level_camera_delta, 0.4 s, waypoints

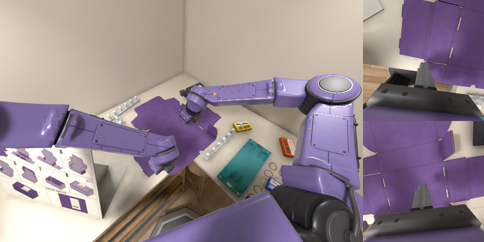R 25 515 425, -19 95 24, 74 -2 67, 0. L -75 547 210, -11 98 14, 74 -1 67, 0. Base. Head -18 50. Camera 591, 0 77 64, 100 0 0

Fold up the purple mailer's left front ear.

R495511497500500501500 L498500486499500500501 B500500500 E500500
